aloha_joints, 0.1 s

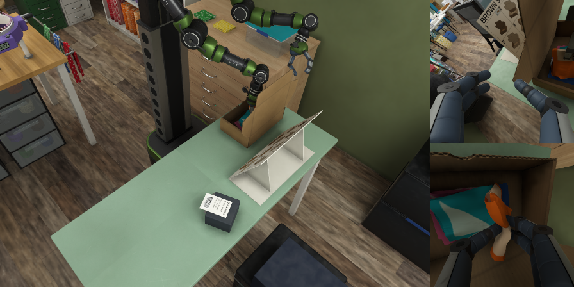R joints -32 29 42 -14 -79 -57, 532 87 95, -1 41 -91, -4 91 41, 0, tips 0 -8 143, 12 9 145, -12 7 145. L joints 25 15 82 39 -111 -14, 606 288 268, 65 -48 -59, -76 -43 -49, 39, tips 0 29 145, 12 -27 147, -12 -27 147. Torso joints 841. Base. Camera 1198 -904 1204, -45 46 -77, 70 72 2
[0.440, 0.261, 1.435, 0.678, -1.940, -0.247, 0.31, 0.000, 0.029, 0.145, 0.012, -0.027, 0.147, -0.012, -0.027, 0.147, -0.555, 0.511, 0.731, -0.244, -1.376, -0.995, 0.00, 0.000, -0.008, 0.143, 0.012, 0.009, 0.145, -0.012, 0.007, 0.145, 0.841, 0.000, 0.000, 0.000]

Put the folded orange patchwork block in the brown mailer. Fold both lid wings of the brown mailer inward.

[0.440, 0.261, 1.434, 0.678, -1.940, -0.247, 0.31, 0.000, 0.029, 0.145, 0.012, -0.027, 0.147, -0.012, -0.027, 0.147, -0.521, 0.498, 0.709, -0.242, -1.335, -1.021, 0.00, 0.000, -0.001, 0.140, 0.012, 0.003, 0.143, -0.012, 0.002, 0.143, 0.841, 0.000, 0.000, 0.000]
